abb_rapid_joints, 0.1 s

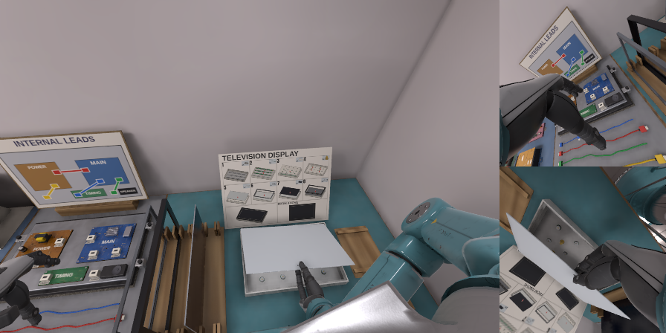R joints 37 44 -123 121 -26 -92 -49, 246 -242 125, 96 -21 -16, -14 11 -98, 0, tips 16 41 125, 24 53 126, 7 53 125. L joints -10 43 4 127 32 -74 23, 375 347 246, 0 0 -100, -100 0 0, 96, tips 15 12 123, 21 -106 124, 4 -106 125. Torso joints 510. Base. Head -20 45. Camera 97 -28 750, 67 -25 -70, -35 -94 0
T_ROB_R: MoveAbsJ [37.3,43.9,-123.0,121.0,-25.9,-91.5,-48.9], vmax, fine, tool0;
T_ROB_R: g_MoveTo 0.0;
T_ROB_R: Set_thumb [16.3,40.8,124.6];
T_ROB_R: Set_index [23.8,52.7,126.2];
T_ROB_R: Set_middle [6.9,52.7,125.0];
T_ROB_L: MoveAbsJ [-9.9,43.2,4.3,127.2,32.1,-74.3,22.6], vmax, fine, tool0;
T_ROB_L: g_MoveTo 96.0;
T_ROB_L: Set_thumb [15.1,11.9,123.1];
T_ROB_L: Set_index [21.2,-105.6,124.3];
T_ROB_L: Set_middle [4.1,-106.2,125.3];
Set_torso [510.2];
Set_base [0.0,0.0,0.0];
Set_head [-20.2,44.8];

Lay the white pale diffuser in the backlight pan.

T_ROB_R: MoveAbsJ [36.4,42.7,-122.8,118.4,-25.8,-91.2,-48.6], vmax, fine, tool0;
T_ROB_R: g_MoveTo 0.3;
T_ROB_R: Set_thumb [20.5,67.7,111.6];
T_ROB_R: Set_index [21.0,41.5,121.8];
T_ROB_R: Set_middle [5.8,43.2,120.4];
